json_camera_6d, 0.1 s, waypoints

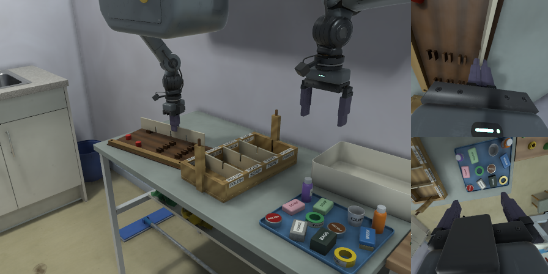R 298 -54 925, 3 92 40, 67 28 -69, 94. L -132 -39 1600, 3 92 40, 58 -34 74, 5. Base. Camera 666, -3 -92 -40
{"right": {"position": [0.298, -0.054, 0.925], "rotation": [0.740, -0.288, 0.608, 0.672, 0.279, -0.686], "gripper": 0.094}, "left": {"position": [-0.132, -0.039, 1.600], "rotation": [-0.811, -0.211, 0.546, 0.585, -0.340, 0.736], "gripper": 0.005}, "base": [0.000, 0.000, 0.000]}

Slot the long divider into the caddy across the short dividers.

{"right": {"position": [0.298, -0.054, 0.925], "rotation": [0.740, -0.288, 0.608, 0.672, 0.279, -0.686], "gripper": 0.094}, "left": {"position": [-0.132, -0.057, 1.593], "rotation": [-0.804, -0.217, 0.554, 0.594, -0.337, 0.730], "gripper": 0.000}, "base": [0.000, 0.000, 0.000]}
